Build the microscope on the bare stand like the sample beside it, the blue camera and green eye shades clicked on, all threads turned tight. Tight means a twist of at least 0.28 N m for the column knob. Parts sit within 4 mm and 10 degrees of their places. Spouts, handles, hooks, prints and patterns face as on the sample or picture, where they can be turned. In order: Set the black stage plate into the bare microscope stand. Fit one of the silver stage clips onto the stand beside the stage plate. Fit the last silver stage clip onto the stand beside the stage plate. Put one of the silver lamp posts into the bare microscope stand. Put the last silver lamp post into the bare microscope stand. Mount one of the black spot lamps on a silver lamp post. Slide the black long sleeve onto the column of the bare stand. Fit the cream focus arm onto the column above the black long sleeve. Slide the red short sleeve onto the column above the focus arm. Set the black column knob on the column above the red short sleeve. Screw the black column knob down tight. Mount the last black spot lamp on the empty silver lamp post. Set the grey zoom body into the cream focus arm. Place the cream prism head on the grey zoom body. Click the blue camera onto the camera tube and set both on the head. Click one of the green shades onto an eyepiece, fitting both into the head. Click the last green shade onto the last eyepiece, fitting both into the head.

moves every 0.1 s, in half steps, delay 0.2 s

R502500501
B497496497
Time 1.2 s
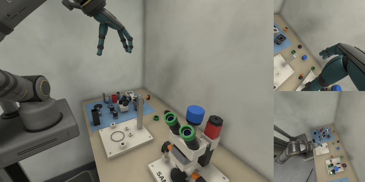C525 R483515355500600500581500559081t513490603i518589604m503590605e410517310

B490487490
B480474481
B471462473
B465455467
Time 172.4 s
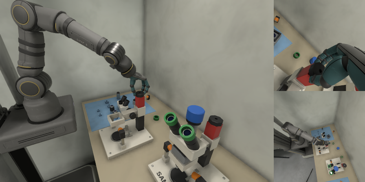C525 R503567385500600501589500545030t509517604i518556605m503562605e409489379

Rt505510499i499495499m500496499
Rt500499500i500501500m500501500
Rt501499500i500502500m500501500
Rt501499500i500502500m500502500
Rt501499500i500503500m500502500
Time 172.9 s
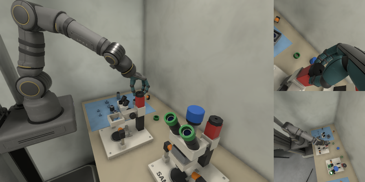C525 R503567385500600501590500545033t508514604i518557605m503564605e409489380

Rt502494499i500507500m500506500
Rt504490500i499514500m500511500
Rt503492500i499511500m501508500
Rt502497500m501503499
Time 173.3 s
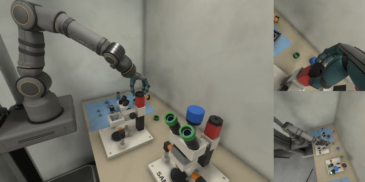C525 R503567385500600501590500544042t509511604i519563605m503568605e409489380

Rm501499500
Rt501501500m500498500
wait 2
R502480497500506500500i500501500m500501500
R505456494
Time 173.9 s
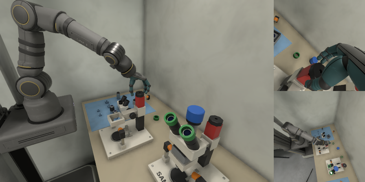C525 R503567385500600501590500544053t513506604i518572605m503572605e409489380

R505422494503510500500
R505406504504514501500t500504500i500496500m500497500
R509428534509526502500t500506500i500494500m500495500
R517466570513536502500t500506500m500495500
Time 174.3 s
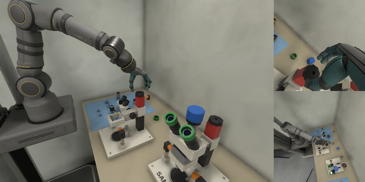C525 R503557385500600502592499539053t513507604i518572605m503573605e406488379

R524516601516540502500t500505500i500495500m500495500
R529548617516540502500t500504500i500496500m500495500
R529570622516538502500t500505500m500498500
R527578623516538502500t501517497i500489498m500495498
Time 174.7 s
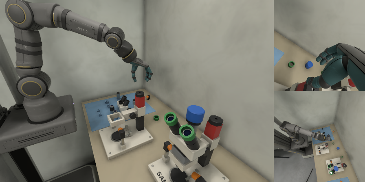C525 R506555398500600509598498520040t513513604i518565605m503566605e406488381

R527580623516538502500t500501500i500499500m500499500
R527580623515538504500
R529578622515538504500m500501501
R529580622514538505500
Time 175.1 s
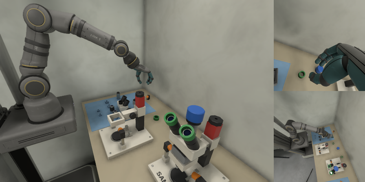C525 R511568418501599517600499499031t513519604i518561605m503564605e413492391

R529578622515538506500
R529580622515536506500
R527580620517536508500
R527580620517536508500
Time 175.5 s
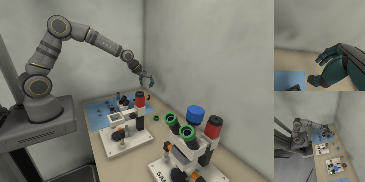C525 R515581438501597524598504479035t513516604i518563605m503564605e420502408

R527580620517536508500
R528580619516536509500
R526582612516534509500
R521584598514532511500
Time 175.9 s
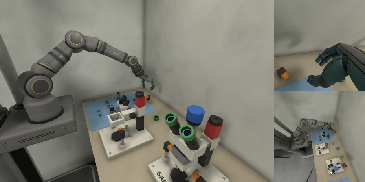C525 R519593458502595532591511461035t513516604i518563605m503564605e426518422

R514576568512524507500
R507562538509518504500
R503538512506510502500
hold
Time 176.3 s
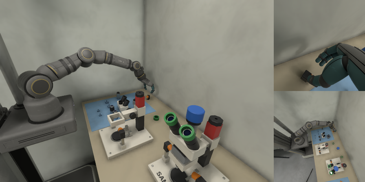C525 R522607471503592538583519447035t513516604i518563605m503564605e432537427

R501506498
hold
hold
hold
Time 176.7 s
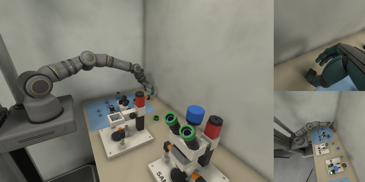C525 R522608471504592539582520446035t513516604i518563605m503564605e432539427

hold
R501498498
hold
R502496497
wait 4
R497514500500498500500
R496528502498496499500
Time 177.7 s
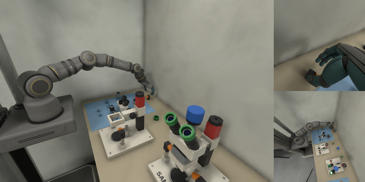C525 R522608471504592539582520446035t513516604i518563605m503564605e432539427

R496540502
R499544502
R500540500501498498500
R501536498
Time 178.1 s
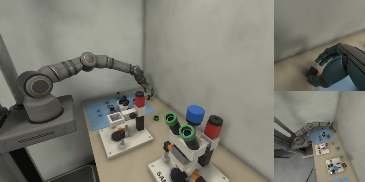C525 R522613471503592538583519448035t513516604i518563605m503564605e432541427

R500524497
hold
hold
Rt500502500i500498500m500497500
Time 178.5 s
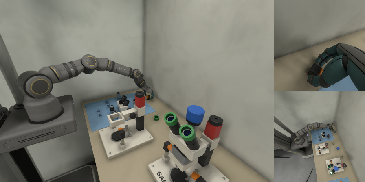C525 R522618471504592539584519448035t513516604i518563605m503564605e433544427

Rt500504500i500496500m500495500
Ri500496500m500495500
Rt500504500i500496500m500495500
Rt500503500i500496500m500495500
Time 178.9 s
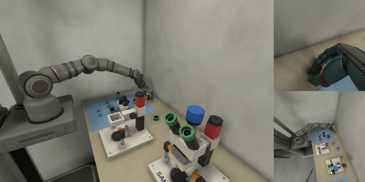C525 R522618471504592539584519448028t513519604i518560605m503560605e433544428

Rt500503500i500496500m500495500
Rt500503500i500496500m500495500
Rt500503500i500496500m500495500
Rt500499500i500496500m500500499
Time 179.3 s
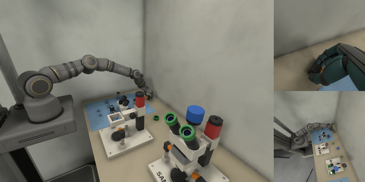C525 R522618471504592539584519448020t513522604i518555605m503554606e433544428

hold
Rt500507499i500498499m500497499
Rt501514497i500495498m500494499
Rt502518495i500492497m500493498
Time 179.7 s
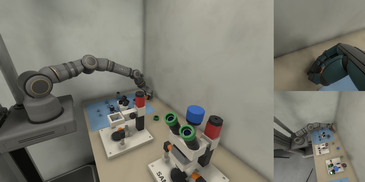C525 R522618471504592539584519448019t513521604i518552605m503553605e433544428

hold
Ri499490497m501493497
Rt501515496
hold
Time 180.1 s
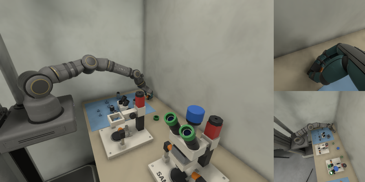C525 R522618471504592539584519448016t513524604i518553605m503552605e433544428

hold
R501482498
R501462498499498502500
R500430500499492502500
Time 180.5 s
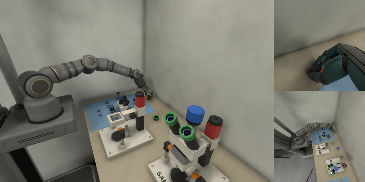C525 R522618471504592539584519448016t513523604i517552605m504552605e433544427

R498404496497484500500
R488390476496476499500
R473390450494468498500
R454412418494462498500
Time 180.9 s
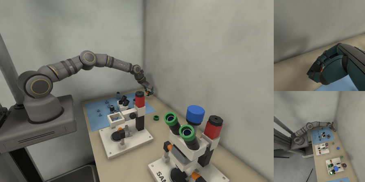C525 R522605471501593538587518454016t513523604i517552605m504552605e431534426

R437438395494460501500
R426464382496460502500
R421478376496462502500
R419484374496462502500
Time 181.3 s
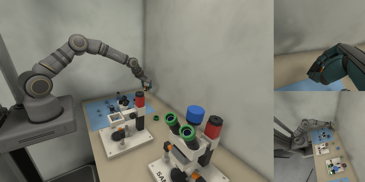C525 R513593456494594535595516472016t513523604i517552605m504552605e425512417

R421486373496462502500
R421486373496462502500
R423486372498462503500
R423486372500462503500
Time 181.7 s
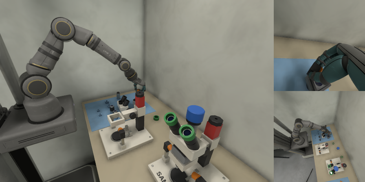C525 R498591434486594531599516495016t513523604i517552605m504552605e421497398

R425484371500462503500
R425484371500462503500
R423486372502462504500
R423488372504462505500
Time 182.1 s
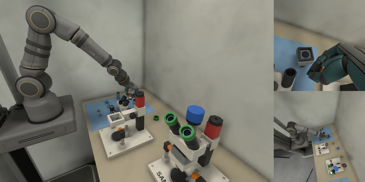C525 R487588416480594527598517513016t513523604i517552605m504552605e413491381

R425488374505462506500
R429494379505462506500
R435504391505464506500
R453522422504472505500
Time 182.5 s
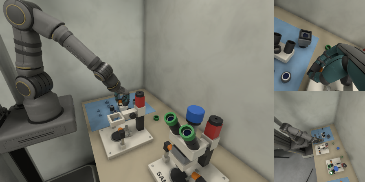C525 R475587395473593523592519533016t513523604i517552605m504552605e405488376

R475532454505480504500
R490530480
Rt500515495i500491497m500493497
hold
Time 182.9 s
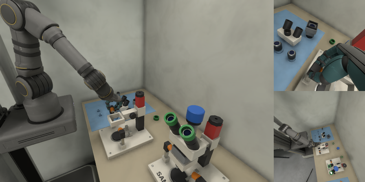C525 R469591385468592522587519546016t513523604i517552605m504552605e407489372

R503502500499500502500
R503500500
hold
hold
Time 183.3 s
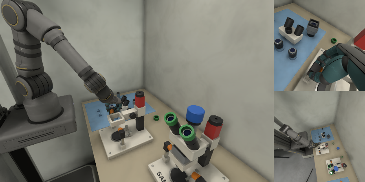C525 R469591385467592521586520546016t513524604i518552605m504552605e408489372

R502500501500498500500
R502504501500494497500
R502508501
R502512501
R500512500
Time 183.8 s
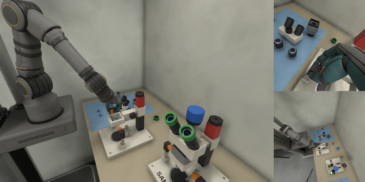C525 R469592385467592521586520548016t513524604i518552605m504552605e409489372

R500514500
R500514500
R500514500
R500514500
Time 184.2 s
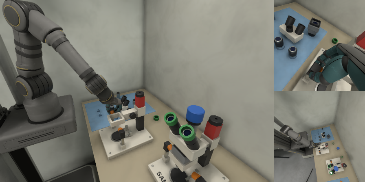C525 R469594385468592520585519549016t513524604i518552605m504552605e410490371

R500514500
R501514498
R501516498
hold
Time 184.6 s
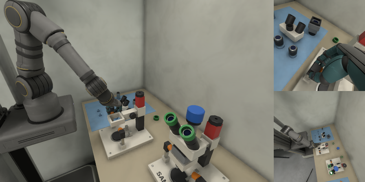C525 R469596385468592520585519549016t513523604i518552605m504552605e412490371

R502510501
hold
hold
hold
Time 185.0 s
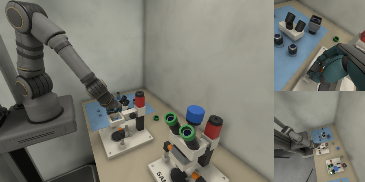C525 R469598385468592520585519549016t513523604i518552605m504552605e413491370

R502500501
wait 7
Rt500515496i500492498
Rt500507498i500496499m500497499
Rt500499500i499500500m500501500
Ri500501500
Rt500499500i500502500m500502500
Rt500498500i500502500m500502500
Rt500497500i500503500m500503500
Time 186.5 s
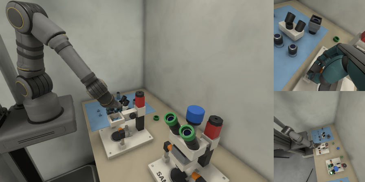C525 R469598385468592520585519549020t513521604i518554605m504554605e413491370

Ri500503500m500503500
Rt500499500i500504500m500504500
hold
Rt500501500
R504490498t500497500i500505500m500505500
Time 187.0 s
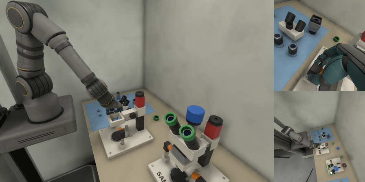C525 R469598385468592520585519549027t513519604i518558605m504558605e413491370

R510474493
R513448490500498497500
R514424491498496496500t500499500i500501500m500501500
R521416508497492490500t500494500i500505500m500505500
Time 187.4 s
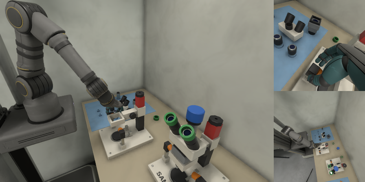C525 R470594385468593520585519549034t513516604i518563605m504563605e411490371

R533420540495488486500t500489500i500511500m500511500
R546446572494484481500t500484500i500515500m500515500
R558476596493482480500t500486500i500513500m500513500
R565502609493482480500
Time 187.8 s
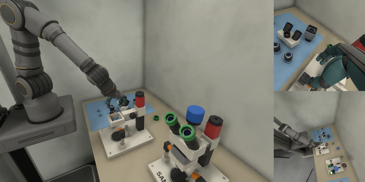C525 R474582388473595516584515553054t513506604i518573606m504573605e405488374

R569518614493484480500
R571524616493484480500t500499500
R569526617493484480500
R569528617493484480500
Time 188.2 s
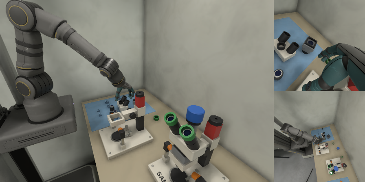C525 R485583406482598510579508560071t513497604i518581605m504581605e411490376

R569530617493484480500
R565536609492484481500
R561542601492484481500
R546546575492486484500
